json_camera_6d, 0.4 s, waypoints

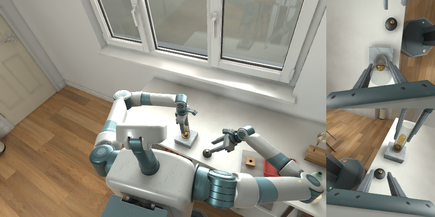R 309 238 1295, -48 42 77, 32 -74 60, 50. L 145 132 1396, 16 66 73, -36 73 -58, 58. Camera 1260, -17 -67 -73
{"right": {"position": [0.309, 0.238, 1.295], "rotation": [-0.816, -0.534, -0.222, 0.318, -0.735, 0.599], "gripper": 0.050}, "left": {"position": [0.145, 0.132, 1.396], "rotation": [0.918, 0.167, -0.359, -0.360, 0.728, -0.583], "gripper": 0.058}}

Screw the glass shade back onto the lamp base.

{"right": {"position": [0.309, 0.238, 1.295], "rotation": [-0.816, -0.534, -0.222, 0.318, -0.735, 0.599], "gripper": 0.050}, "left": {"position": [0.145, 0.132, 1.397], "rotation": [0.117, 0.721, -0.683, -0.979, 0.198, 0.042], "gripper": 0.050}}
